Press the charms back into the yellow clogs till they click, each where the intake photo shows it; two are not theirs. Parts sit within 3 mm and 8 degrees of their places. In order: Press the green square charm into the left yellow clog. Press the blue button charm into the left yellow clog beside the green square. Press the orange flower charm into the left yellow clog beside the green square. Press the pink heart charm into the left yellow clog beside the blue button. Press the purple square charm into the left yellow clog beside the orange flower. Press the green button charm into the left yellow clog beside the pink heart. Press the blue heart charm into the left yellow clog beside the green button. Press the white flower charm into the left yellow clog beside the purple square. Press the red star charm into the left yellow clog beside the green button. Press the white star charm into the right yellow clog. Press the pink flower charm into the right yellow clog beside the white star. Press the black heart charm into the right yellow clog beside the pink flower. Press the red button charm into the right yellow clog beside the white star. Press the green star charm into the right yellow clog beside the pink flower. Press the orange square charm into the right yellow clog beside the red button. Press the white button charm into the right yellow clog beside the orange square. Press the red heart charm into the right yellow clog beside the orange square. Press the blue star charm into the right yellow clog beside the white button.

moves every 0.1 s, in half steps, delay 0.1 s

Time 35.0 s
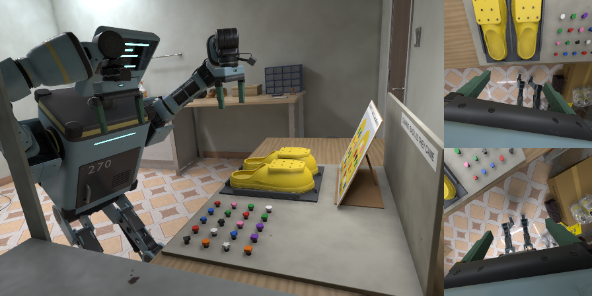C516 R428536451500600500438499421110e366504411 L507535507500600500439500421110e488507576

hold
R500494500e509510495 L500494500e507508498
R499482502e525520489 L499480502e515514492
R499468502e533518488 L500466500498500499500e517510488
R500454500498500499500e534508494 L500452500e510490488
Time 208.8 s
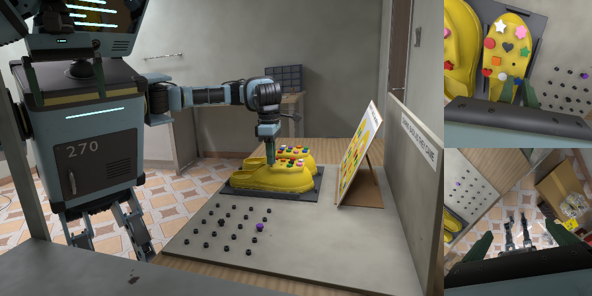C516 R422511404500600500422500437110e358490378 L534581476499600500462500407019e516530550

L500508500
L500508500
hold
hold
L500512500
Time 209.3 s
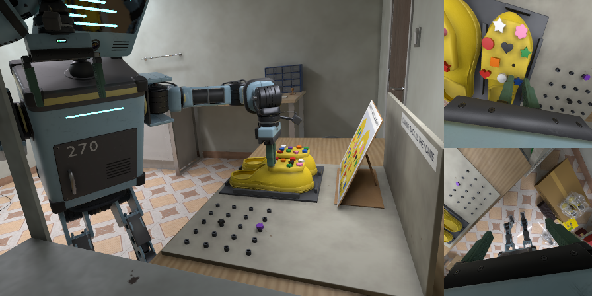C516 R422511404500600500422500437110e358490378 L534582476500600500462500407019e516530551

L500522500
L500528500
L500536500
L500536500502502501500
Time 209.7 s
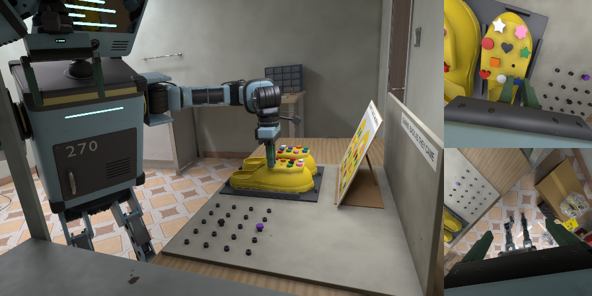C516 R422511404500600500422500437110e358490378 L534582476501600499463499407019e516530551

hold
hold
hold
L499514502
L499500502
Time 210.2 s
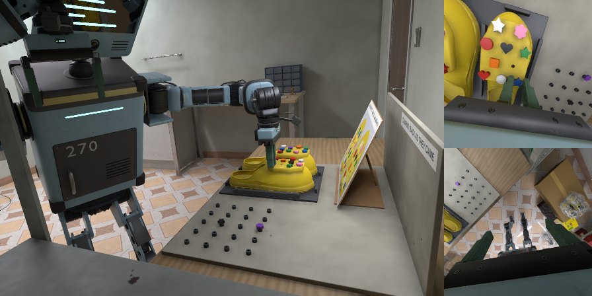C516 R422511404500600500422500437110e358490378 L534583476501600499462500408019e516530551

L500496500
L500494500502500501510
L499496502500500500504
hold
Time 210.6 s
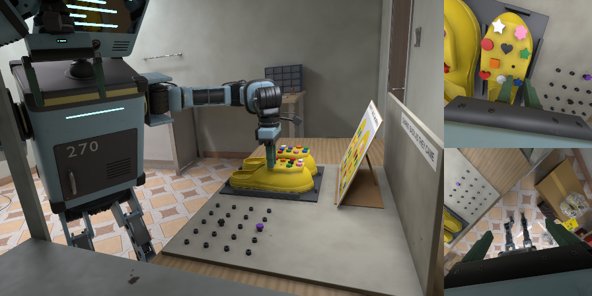C516 R422511404500600500422500437110e358490378 L534582476500600500462500408024e516530551

L500500500
hold
L500492500
L500480500500500500540
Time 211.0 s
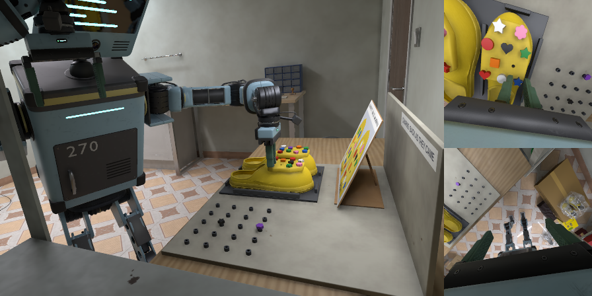C516 R422511404500600500422500437110e358490378 L534582476500600500462500408023e516530551

L499462502500500500540
L495448503500500500540
L485432511500500500540
L476422519500500500532e497472513
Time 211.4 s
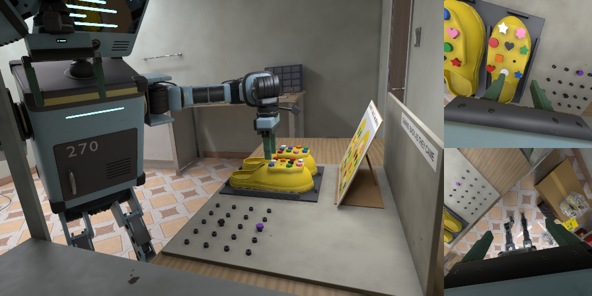C516 R422511404500600500422500437110e358490378 L533573476500600500462500408060e516528551

L467422527
L460428532
L462442531502500501500
L465454526
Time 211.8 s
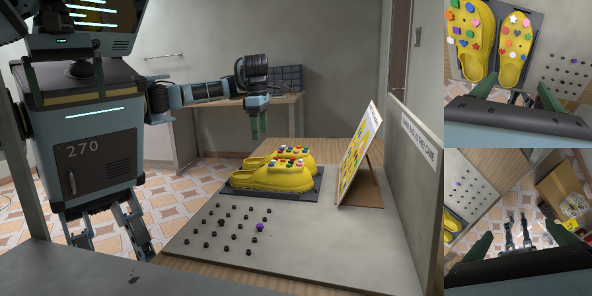C516 R422511404500600500422500437110e358490378 L525557482500600499462500408085e515523555

L475470518
L484484513
L492494506
L499498502
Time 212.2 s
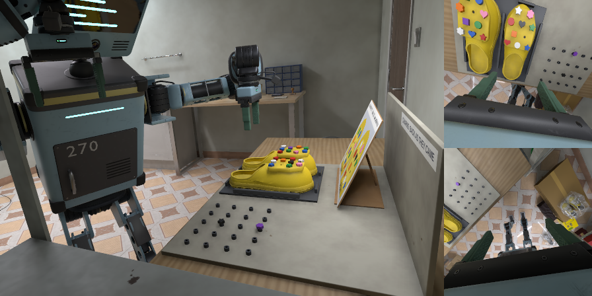C516 R422511404500600500422500437110e358490378 L521551486500600500462500408085e514522558

hold
hold
hold
hold
